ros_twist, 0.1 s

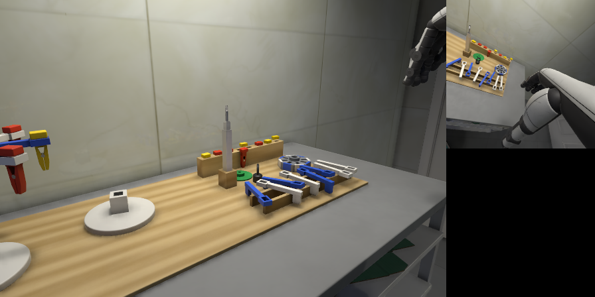R 469 -222 294, 0 0 -100, 100 0 0, 136, tips 21 -15 175, 30 148 177, 6 149 178, -18 150 173, -40 147 146. Base. Camera 64 407 329, 91 -31 -29, -33 -94 -2

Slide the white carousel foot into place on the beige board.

twist: {linear: {x: 0.000, y: 0.000, z: 0.000}, angular: {x: 0.00, y: 0.00, z: 0.00}}
gripper: {position: 0.121}
thumb: {thumb_x: 0.000, thumb_y: 0.000, thumb_z: 0.000}
index: {index_x: -0.031, index_y: 0.000, index_z: -0.005}
middle: {middle_x: 0.005, middle_y: -0.322, middle_z: -0.170}
ring: {ring_x: 0.005, ring_y: -0.358, ring_z: -0.100}
little: {little_x: 0.025, little_y: -0.250, little_z: 0.040}
cmd_vel: {linear: {x: 0.000, y: 0.000}, angular: {z: 0.00}}
